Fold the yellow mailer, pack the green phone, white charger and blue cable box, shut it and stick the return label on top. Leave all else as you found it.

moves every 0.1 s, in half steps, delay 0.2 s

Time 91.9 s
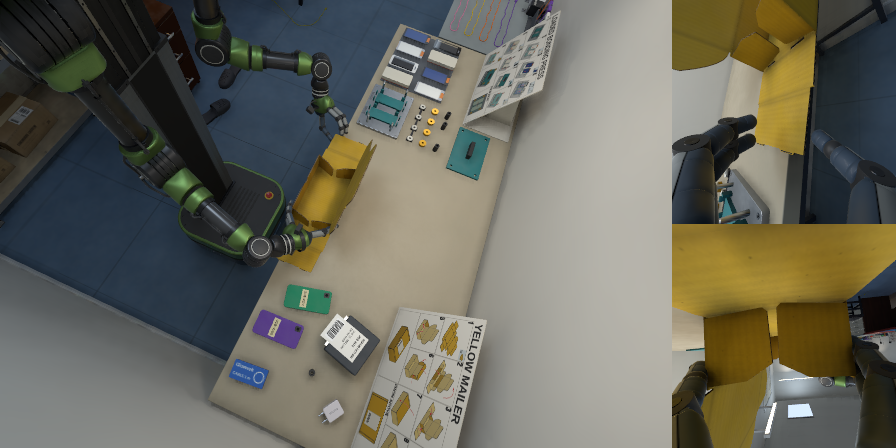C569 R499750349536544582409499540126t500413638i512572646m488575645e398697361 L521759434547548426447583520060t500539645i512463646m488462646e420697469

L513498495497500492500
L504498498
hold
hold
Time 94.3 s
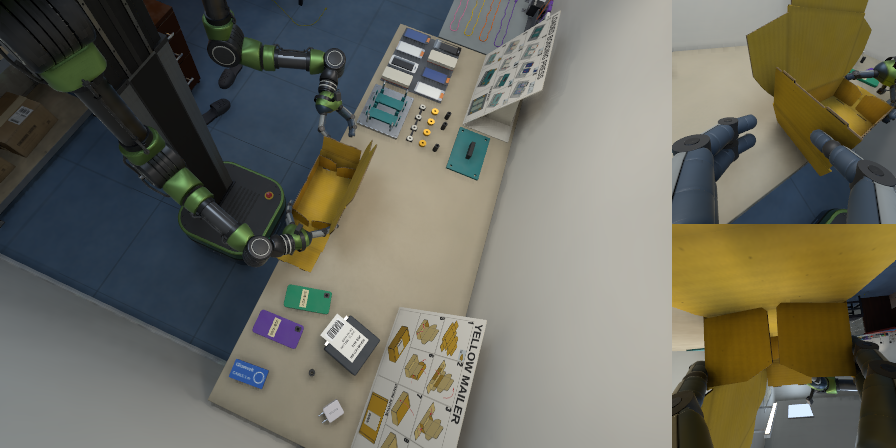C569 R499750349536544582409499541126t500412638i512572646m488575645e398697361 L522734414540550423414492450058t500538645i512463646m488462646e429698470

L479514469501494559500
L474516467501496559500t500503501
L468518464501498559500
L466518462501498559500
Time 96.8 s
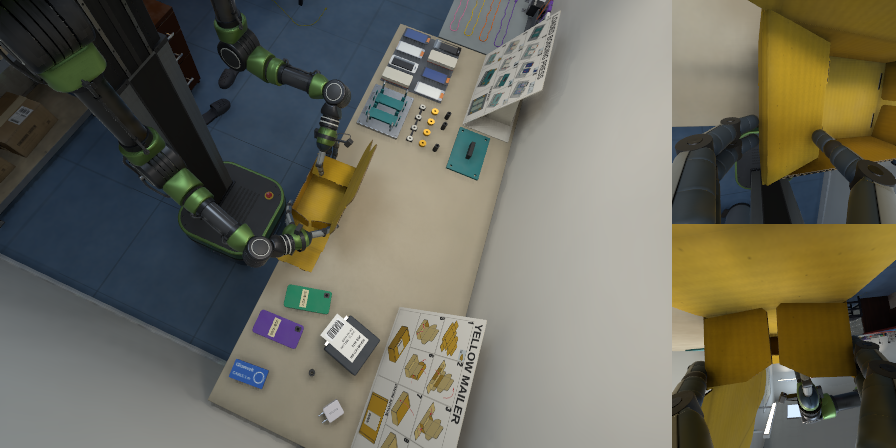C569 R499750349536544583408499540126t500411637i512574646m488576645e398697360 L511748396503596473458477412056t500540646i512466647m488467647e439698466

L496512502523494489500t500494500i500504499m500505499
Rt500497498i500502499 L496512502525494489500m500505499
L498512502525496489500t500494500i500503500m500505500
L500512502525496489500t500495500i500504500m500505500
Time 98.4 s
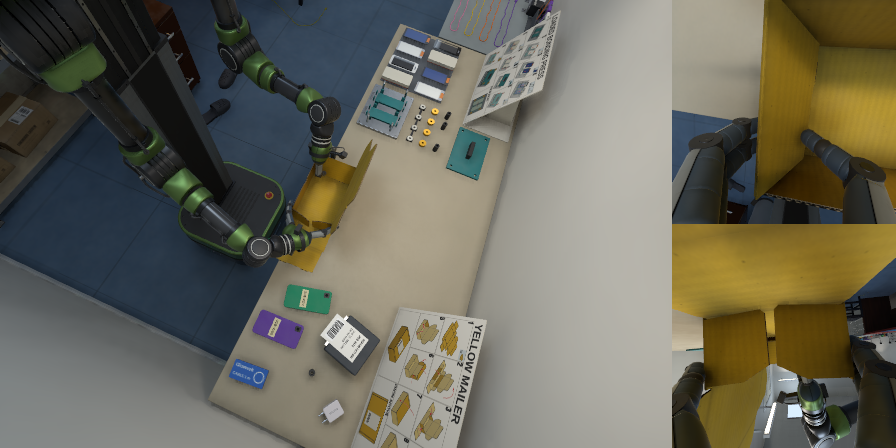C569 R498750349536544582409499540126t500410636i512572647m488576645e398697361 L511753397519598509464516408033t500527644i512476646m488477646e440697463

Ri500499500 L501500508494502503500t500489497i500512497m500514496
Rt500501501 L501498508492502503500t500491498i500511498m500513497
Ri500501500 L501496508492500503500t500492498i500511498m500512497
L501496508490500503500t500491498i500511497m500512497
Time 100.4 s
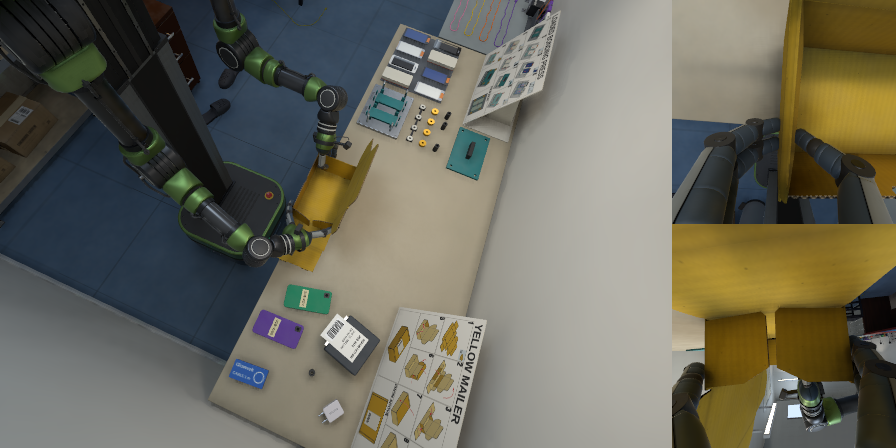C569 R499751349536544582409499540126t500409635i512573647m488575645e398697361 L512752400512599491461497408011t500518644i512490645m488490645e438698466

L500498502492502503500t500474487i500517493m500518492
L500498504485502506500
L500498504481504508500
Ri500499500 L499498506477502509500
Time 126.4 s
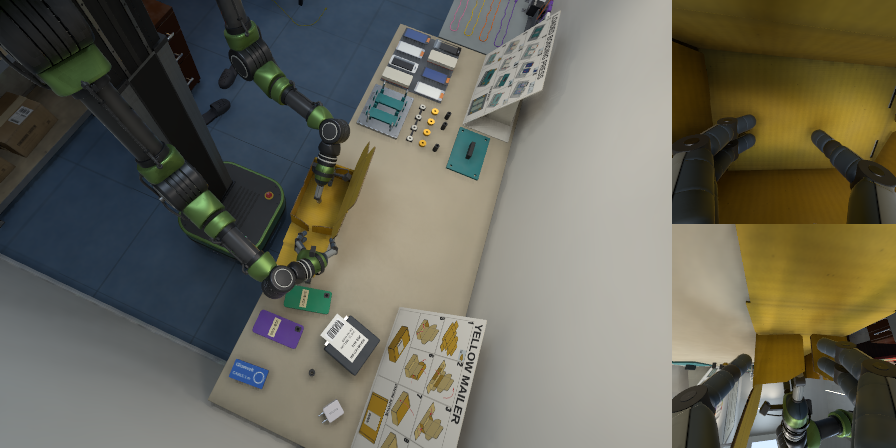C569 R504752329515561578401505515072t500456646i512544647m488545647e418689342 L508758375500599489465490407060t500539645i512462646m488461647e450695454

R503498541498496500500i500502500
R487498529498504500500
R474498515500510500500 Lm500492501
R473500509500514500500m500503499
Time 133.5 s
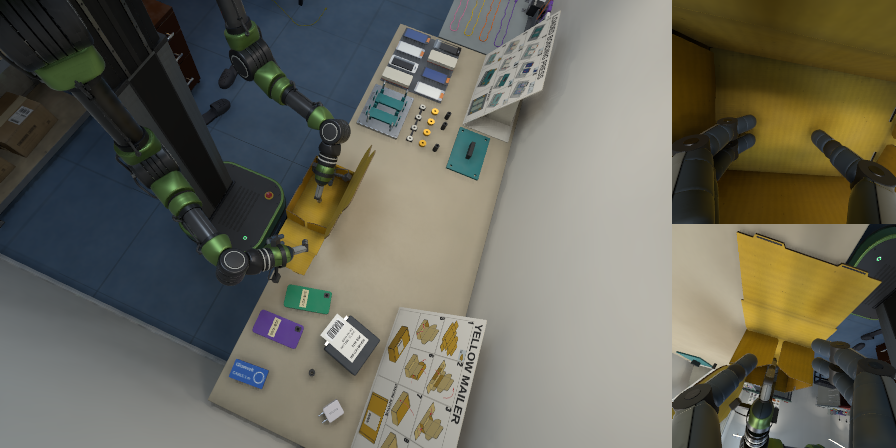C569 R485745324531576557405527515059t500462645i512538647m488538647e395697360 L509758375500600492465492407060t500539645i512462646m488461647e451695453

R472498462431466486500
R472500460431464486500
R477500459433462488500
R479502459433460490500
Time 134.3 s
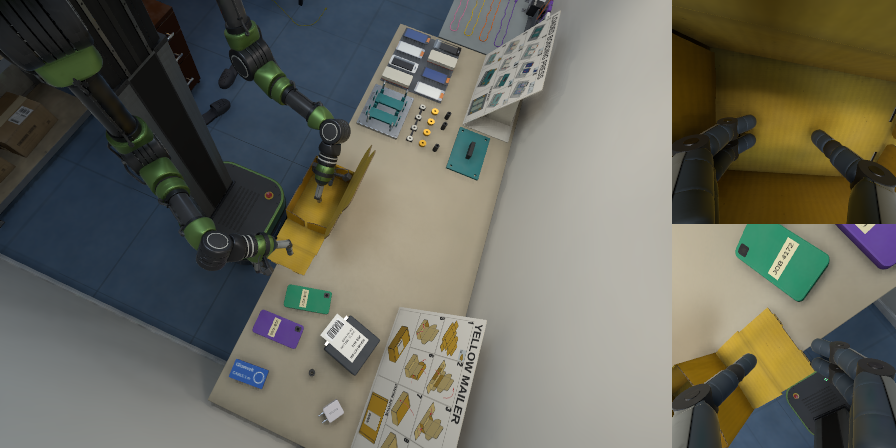C569 R475745309535593494421526445060t500461645i512538647m488538647e388698369 L509758376500600491465492407060t500539645i512462646m488462647e451695453

R492504469440450497500
R495502473440448497500
R496502479442446495500
R500502486444444495500
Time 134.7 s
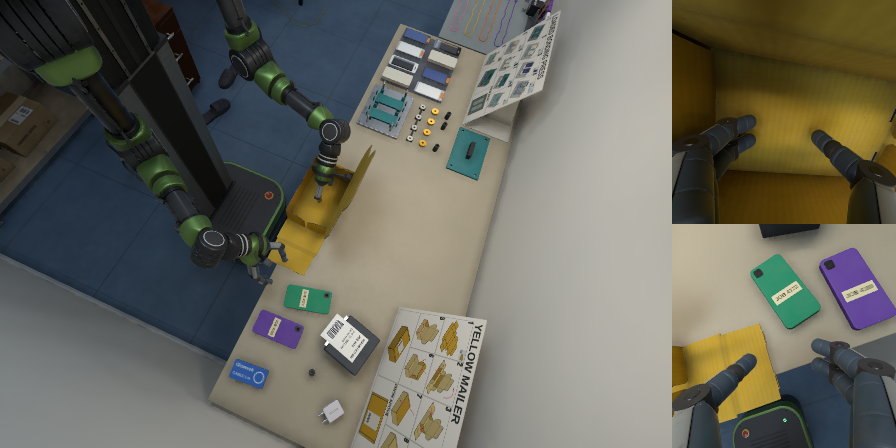C569 R473745302544585472442503419060t500461645i512538647m488538647e386698372 L509758376500600491465492407060t500539645i512462646m488462647e451695453

R499504494448442498500
R500504498448440498500
R501502506450440498500
R503502512452438496500 Lm500505501
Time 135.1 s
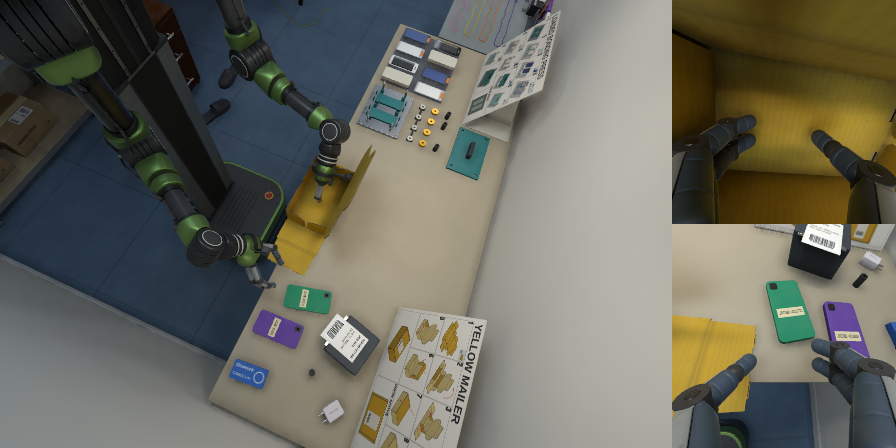C569 R473745300557573462472474408060t500461645i512538647m488538647e385698373 L509758376500600491465492407060t500539645i512462646m488462647e451695453

R500502520456436497500
R499504526458434497500
R496504534458432497500 Lm500505502
R491504539460432497500
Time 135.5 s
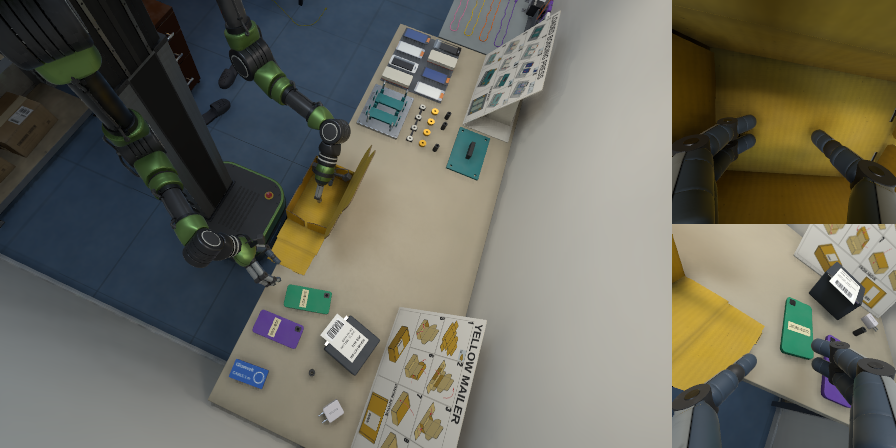C569 R473745302573561468505449414060t500461645i512538647m488538647e384698375 L509758376500600491465492407060t500539645i512462646m488462646e451695453

R485504545462430498500 Li500500501
R480506548466430498500
R476512553468430498500 Lm500505503
R471520555472432499500
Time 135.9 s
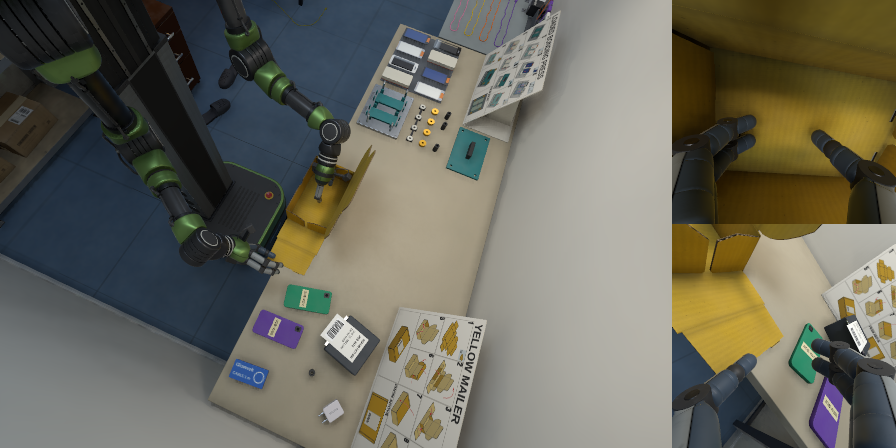C569 R471746310583554487535430437060t500461645i512538647m488538647e383698377 L509758376500600491465492407060t500539645i512462646m488462646e451695453

R476534546478446497500
R484548532485460494500
R496564516489480493500
R506568503491490491500
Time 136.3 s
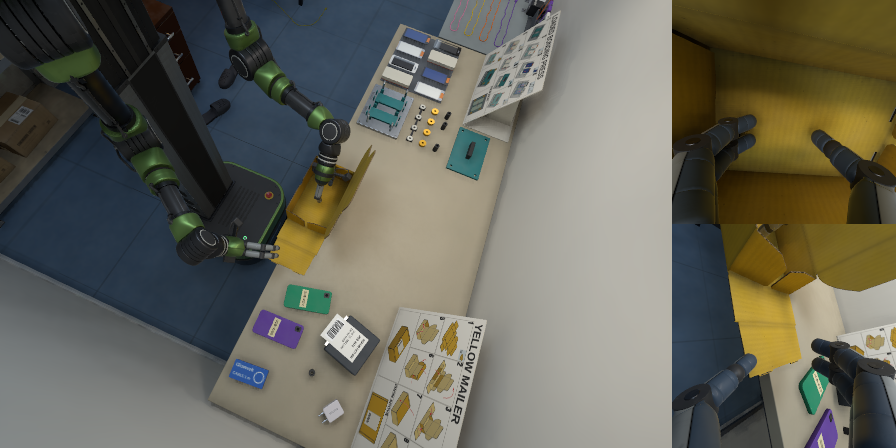C569 R466749319585552510552422466060t500461645i512538647m488538647e382697379 L509758376500600491465492407060t500539645i512462647m488462646e451695453

R519550492491498487500
R530528485492500485500 Li500499500
R530510485494502485500
R526502487495502489500
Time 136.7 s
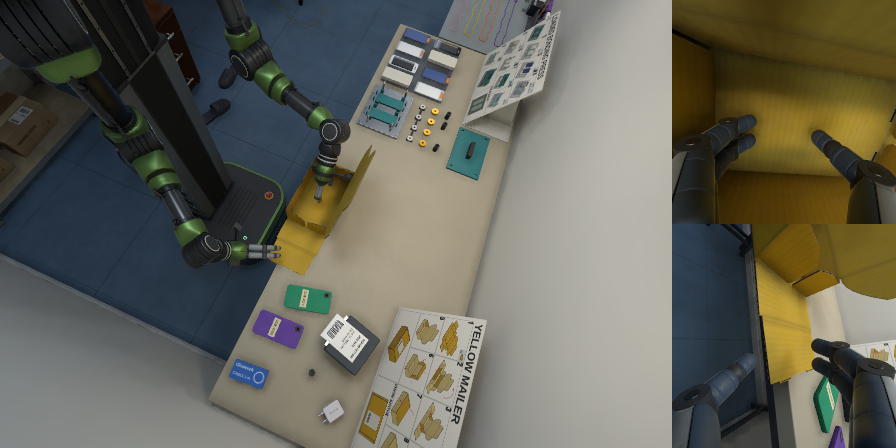C569 R468759320587547513549416474060t500461645i512538647m488538647e382697378 L509758376500600491465492407060t500539645i512462647m488462646e451695453

R515500492497500494500
hold
hold
hold
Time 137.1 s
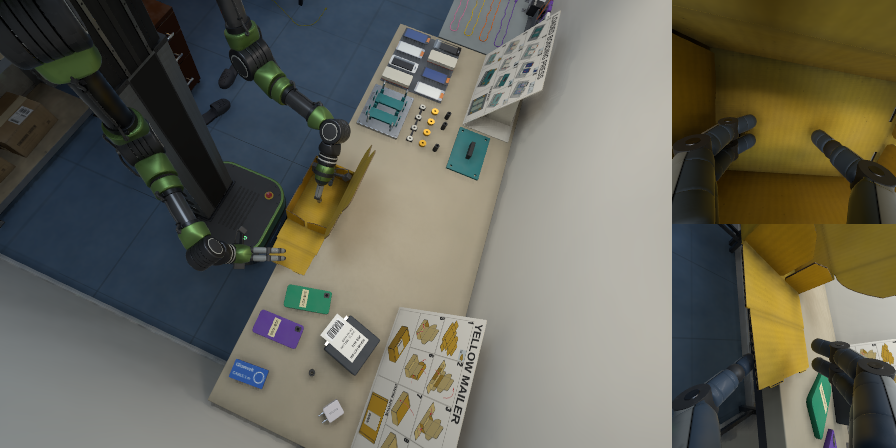C569 R472760318590541512543413477060t500461645i512538647m488538647e383698376 L509758376500600491465492407060t500539645i512462647m488462646e451695453

R501480494512506499500
R501460490524510499500
R504438486538514499500
R505430491547514497500 Li500499499
R510428497551516498500
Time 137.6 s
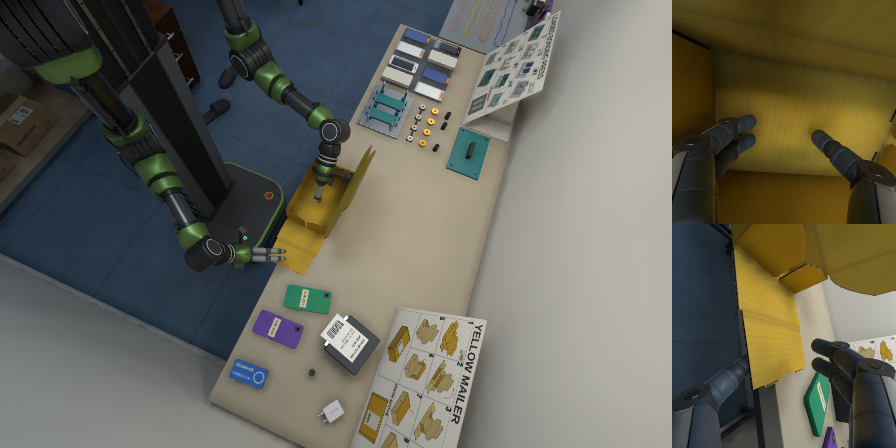C569 R472757317591540511542414471060t500461645i512538647m488538647e384698375 L509758376500600491465492407060t500539645i512462647m488462646e451695453

R514430504555516498500
R518434514556516501500 Li500500501
R521438523556516501500
R524446533556516501500
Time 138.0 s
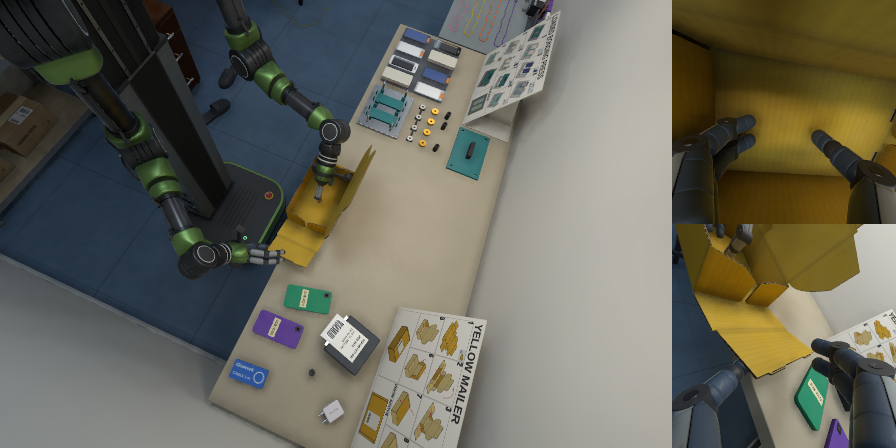C569 R473745316592536513537426444061t500460645i512538647m488538647e386698372 L509758375500600491465492407060t500539645i512461646m488462646e451695453

R527456542556516503500t500502500 Li500501500m500506503
R529470544556516507500
R529482544555516515500
R526494537552516520500
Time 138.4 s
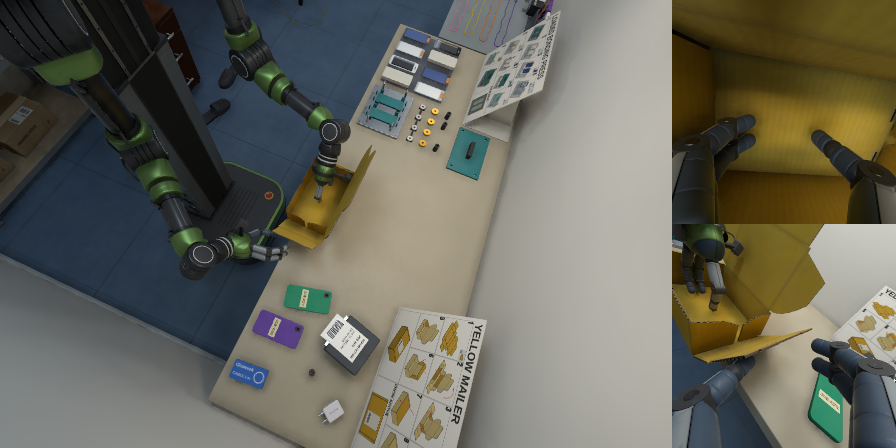C569 R477735321593532515530450419060t500460645i512538647m488538647e386698372 L509758375500600491465492407060t500539645i512461647m488462646e451695453

R524500535551514526500
R521504529547514532500
R517508526544512535500t500499500
R515508524542512537500 Lm500505502
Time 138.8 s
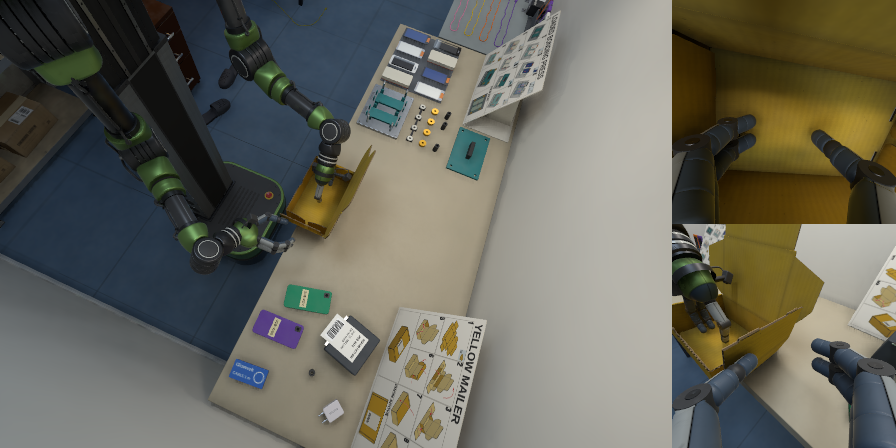C569 R481733328591537517525481405059t500462645i512538647m488538647e386698372 L509758376500600491465492407060t500539645i512462647m488462647e451695453

R513510524544510539500
R513512524544510539500
R513514528543508541500t500498500
R512516534541506541500
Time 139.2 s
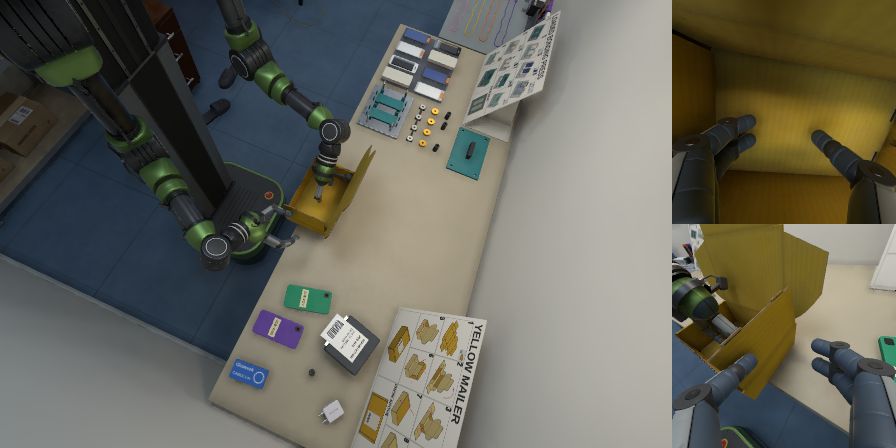C569 R483734332584550521520508402059t500462645i512538647m488538647e387698370 L509758376500600491465492407060t500539645i512462647m488462647e451695453

R509516539541504541500 Lm500505501
R509520545544502539500
R508520547544502539500
R508522549542502539500
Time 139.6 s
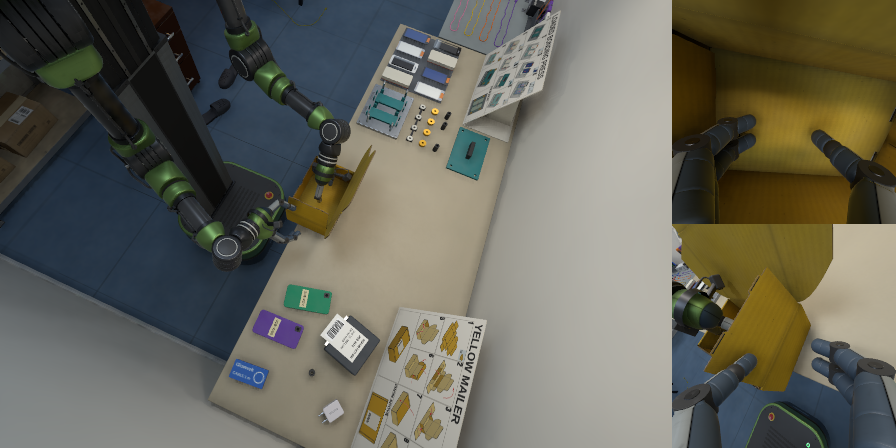C569 R485737339569564534508539408059t500462645i512538647m488538647e390698367 L509758376500600491465492407060t500539645i512462647m488462647e451695453

R508522547535502540500t500496501
R511522540521506541500
R512522532503508541500
R513522524483512540500t500498500
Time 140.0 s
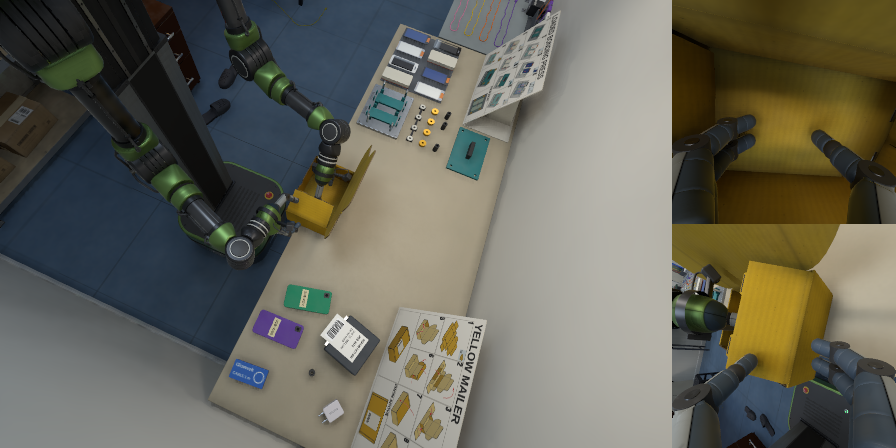C569 R486740347554568549495561421059t500462645i512538647m488538647e393698364 L509758375500600491465492407060t500539645i512462647m488462646e451695453

R514522518467512540500 Lm500506502
R514524514459512537500
R515524512456510535500i500499500m500499500
R511522509460508528500t500505500i500496500m500496500
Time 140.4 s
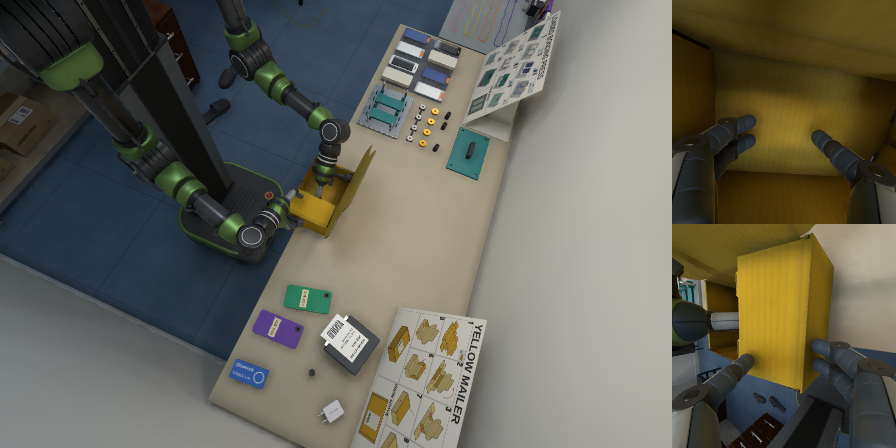C569 R487744352538581543475554420063t500459646i512538647m488538647e393698365 L509758376500600491465492407060t500539645i512462646m488462646e451695453

R509516507467506520500t500506499i500495499m500495499
R505510505481504510500t500506499 Lm500506503
R504506502t500506500i500495500m500495500
Rt500504500
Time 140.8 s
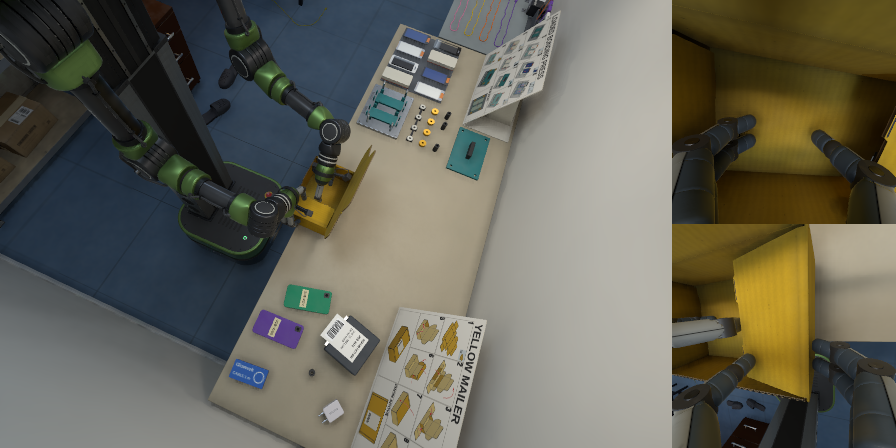C569 R489748353524595520463528411060t500461646i512537646m488537646e393698366 L509758376500600491465492407060t500539645i512462646m488462646e451695453

Rt500501500i500496500m500496500
Rt500499500i500497500m500497500
R504504500500500500500t500501500i500495500m500495500
R504506500498500502500t500502500
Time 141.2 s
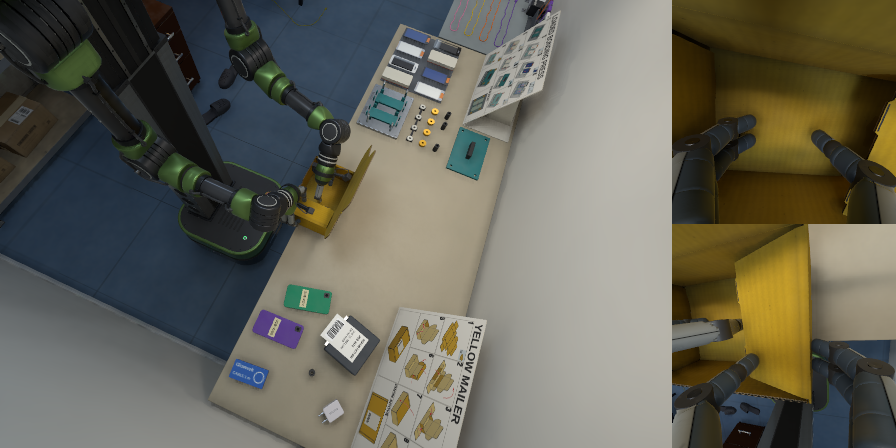C569 R489748353523596516462524411056t500464645i512537646m488537646e393698366 L509758375500600491465492407060t500539645i512462647m488462647e451695453

R504508500494500503500
R504510498487502507500
R504512498483502510500
R504514498478502512500
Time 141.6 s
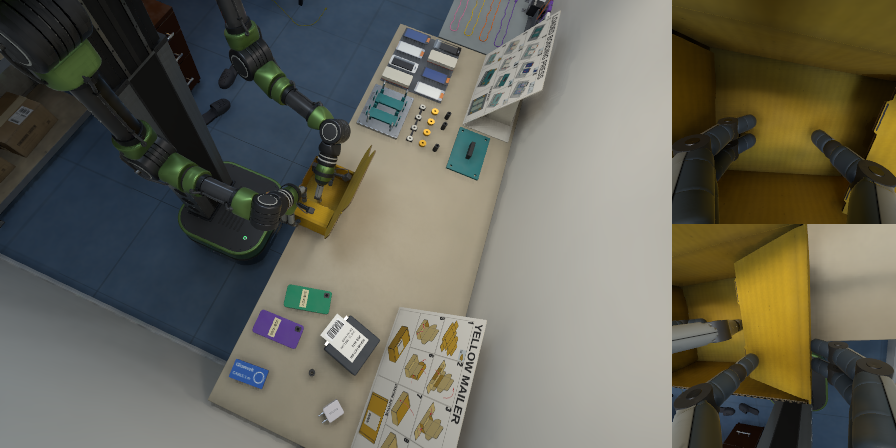C569 R489749353522597514462521410055t500464645i512536646m488536646e393698366 L509758375500600491465492407060t500539645i512462647m488462647e451695453

R504516496477502511500t500505499i500494499m500494499
R504516496475504511500
R504516496475504511500t500505500 Lm500505502
R504514496477504511500t500504500i500496500m500496500
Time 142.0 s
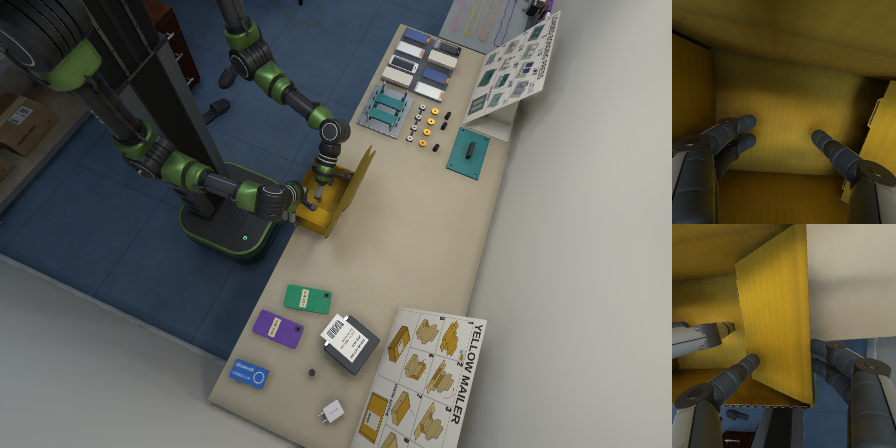C569 R489751352515599502459508409051t500465645i512533646m488533646e393698366 L509758376500600491465492407059t500539645i512462647m488462647e451695453

R502514496477502509500t500504500i500496500m500496500
R502512496481502508500t500503500i500495500m500495500
R502510498485502506500t500503500i500495500m500495500
R502508498t500504500i500495500m500495500
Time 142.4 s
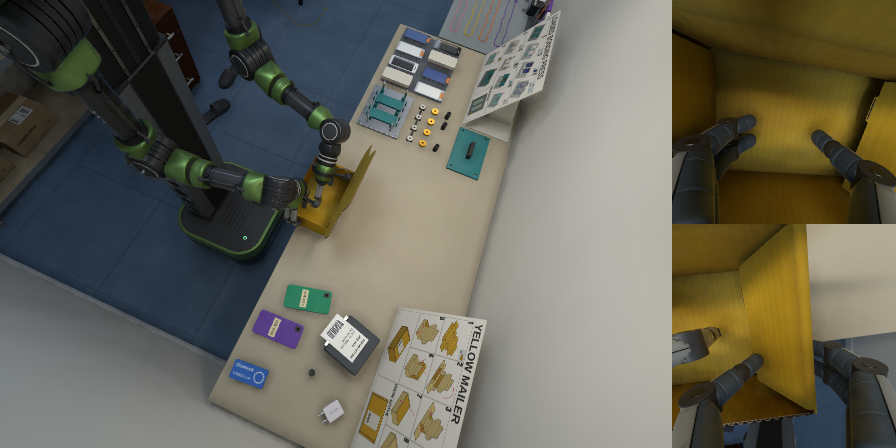C569 R489753351509599487457492410044t500469645i512530646m488530646e394698367 L509758376500600491465492407059t500539645i512462647m488462647e451695453

Rt500505499i500495499m500495499
Rt500505499i500493499m500493499
Rt500506499i500492499m500492499
Rt500506499i500492499m500492499
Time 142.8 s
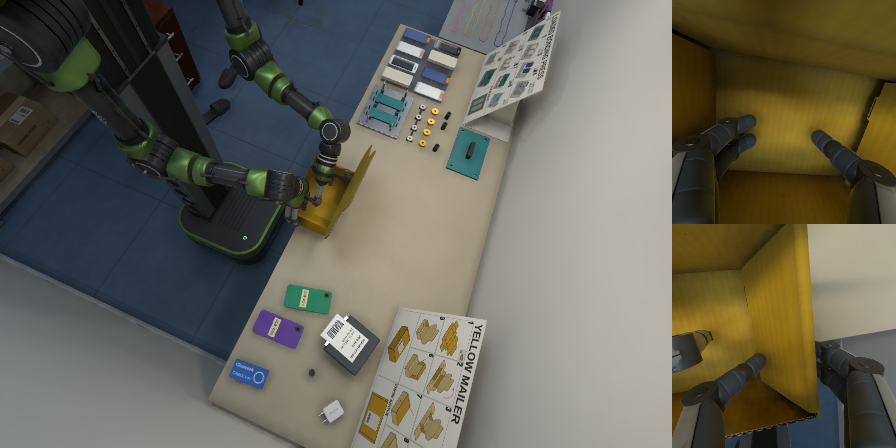C569 R489753351506598480457485411039t500472645i512528646m488528646e395698367 L509758376500600491465492407059t500539645i512462647m488462647e451695453

Lm500504501
R500502498t500506499i500491498m500491498
R500502498t500508498i500489497m500489497
R498502496504498498500t500509498i500488497m500488497 Lm500505502
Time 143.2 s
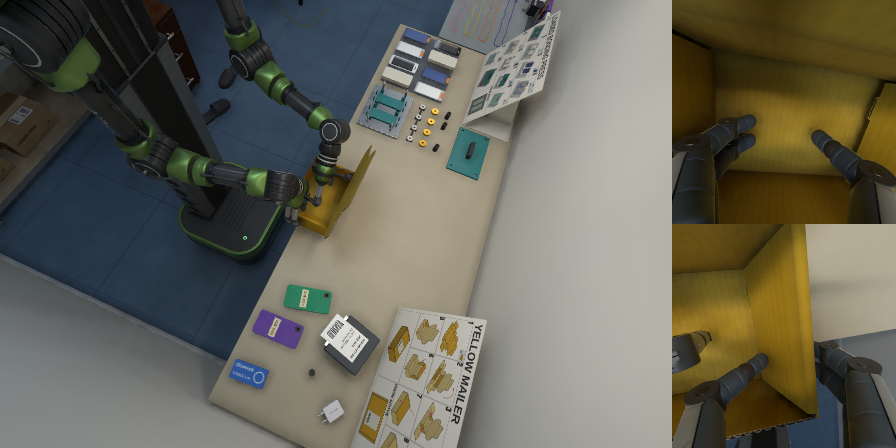C569 R489754351506598480457484411034t500475644i512526646m488526646e395698367 L509758376500600491465492407060t500539645i512462647m488462646e451695453

R498502496506498497500t500509498i500488498m500488498
R497500494508498497500t500508498i500488497m500488497
R497500494510498497500t500508498i500487497m500488497
R499498494513498495500t500509498i500487497m500487497
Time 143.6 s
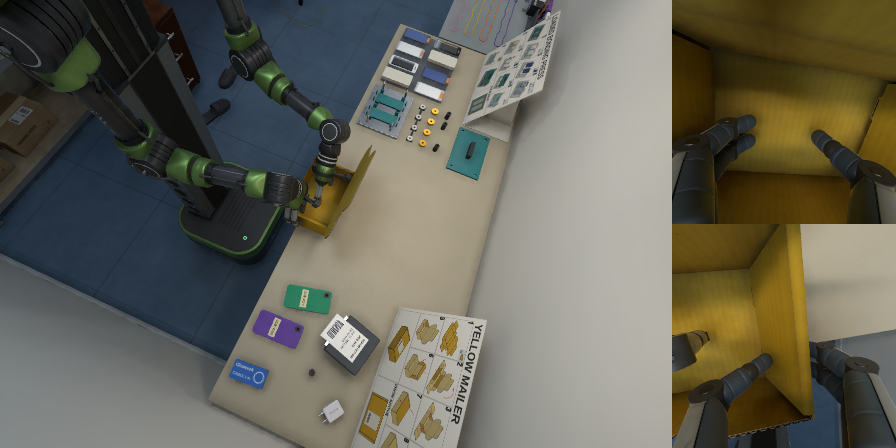C569 R489754350507598481457486411025t500480643i512522645m488522645e394698367 L509758375500600491465492407060t500539645i512462646m488462646e451695453

R499498494513498495500t500509497i500487496m500487496
R497496494513498493500t500511496
R497496494513498493500t500513495i500487496m500488496 Lm500505503
R497494492513498493500t500514495m500487496
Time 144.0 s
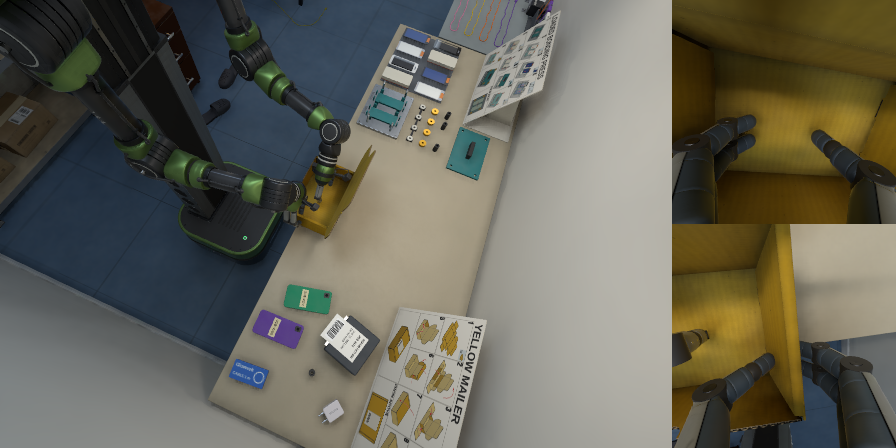C569 R488753349509599487457492410018t500482644i512517645m488517645e394698367 L509758375500600491465492407060t500539645i512462646m488462646e451695453

R497494494513498495500t500515494i500487496
R499494494511498495500t500516494m500487496
Rt500518492i500487495m500487495
Rt500519492i500486495
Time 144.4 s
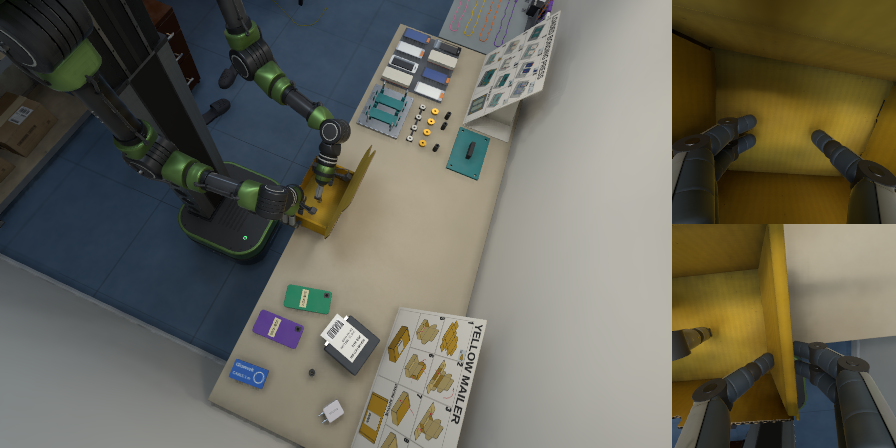C569 R488753348512599494458500409016t500482644i512515645m488515645e393698366 L509758376500600491465492407059t500539645i512462647m488462646e451695453

R500496498500500500500t500520491i500485494m500486494
Lm500503503
Rt500521490i500484493m500484493
hold
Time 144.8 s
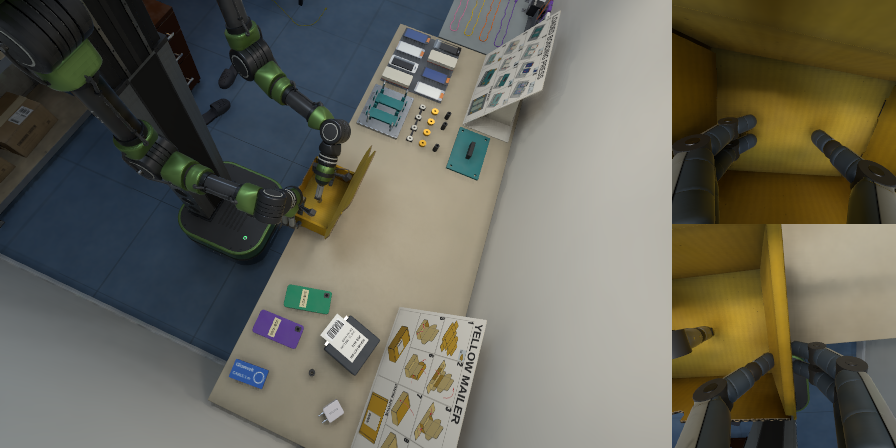C569 R488753348514599498459504409015t500482644i512514645m488514645e393698366 L509758375500600491465492407059t500539645i512462647m488463646e451695453

Rt500522490i500482493m500483493 Lm500502503
Rt500523489i500482492m500482492
hold
R498496500504500498500t500524488i500481491m500481492
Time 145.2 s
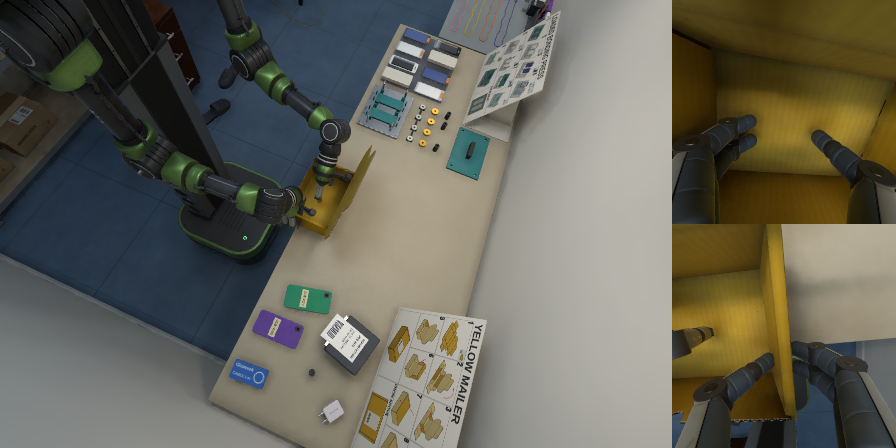C569 R488753348514599497459503409015t500483644i512514645m488514645e393698366 L509758375500600491465492407059t500539645i512462647m488463646e451695453

R498496498506500497500t500524488i500480491m500480491 Lm500502502
R498496498513498495500i500479491m500480491 Lm500501502
R498496500517496492500t500519491i500480491m500480491
R498496498519496490500t500517492i500480491
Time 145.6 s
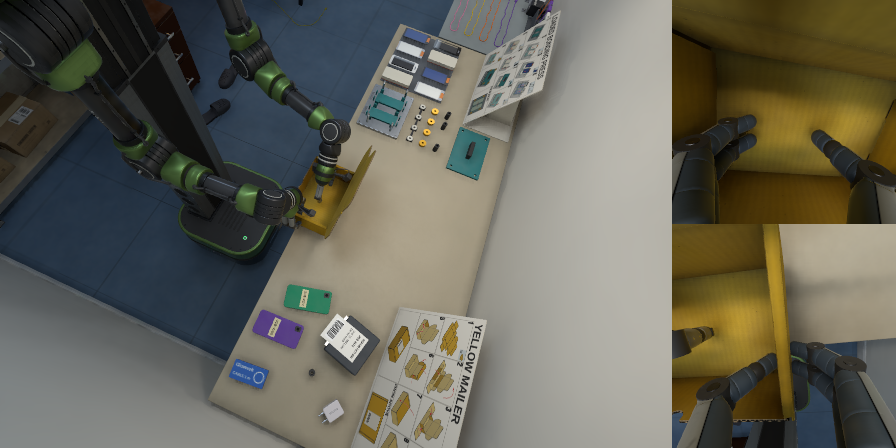C569 R487753347515599499459505409006t500489642i512512644m488512645e393698366 L509758375500600491465492407059t500539645i512462647m488463647e451695453

R498494498519498490500
R498494500517498492500
R500494500513498495500t500519490
hold
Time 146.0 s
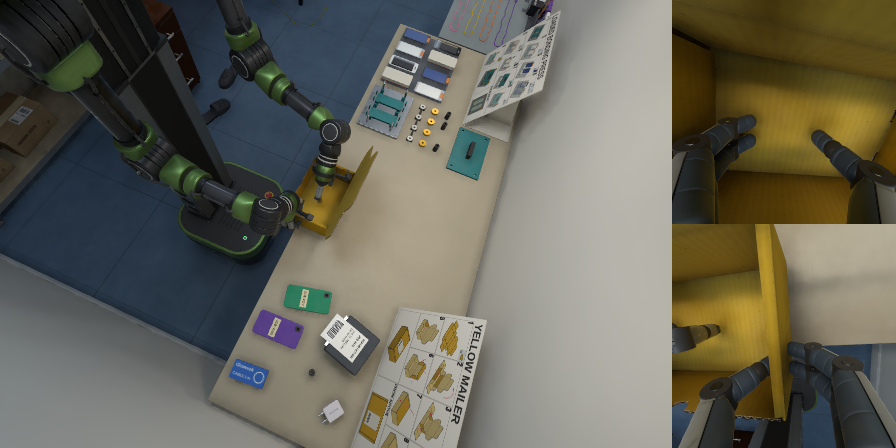C569 R487753347519598509461516409004t500489642i512510645m488510645e393698366 L509758375500600491465492407059t500539645i512462647m488462646e451695453

Lm500501503
hold
hold
R500498504498500500500t500517491i500483492m500483492
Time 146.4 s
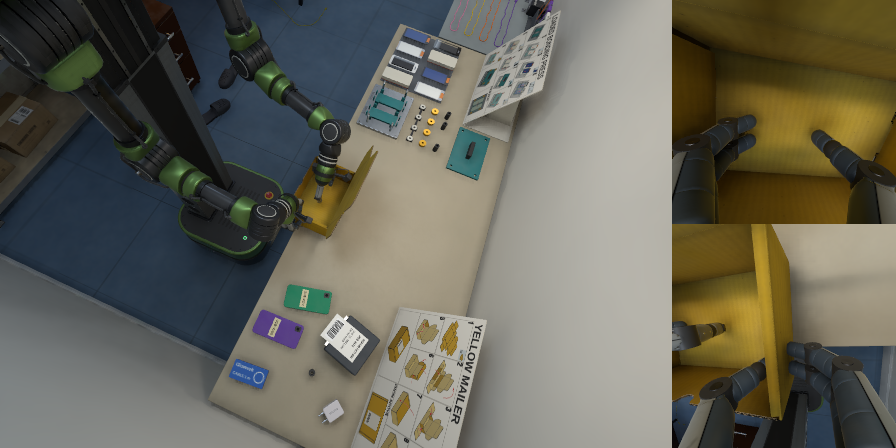C569 R487752347521597514462522410005t500489643i512510645m488510644e394698365 L509758375500600491465492407059t500539645i512462647m488462646e451695453

R500498504494500503500t500512495i500487494m500488495
R502498504487502507500t500508497i500490496m500490496
R501498506483502508500t500506498i500492497m500492497
R503498506479504510500t500504498i500493497m500494497
R501500506479504510500t500503499i500494497m500494498
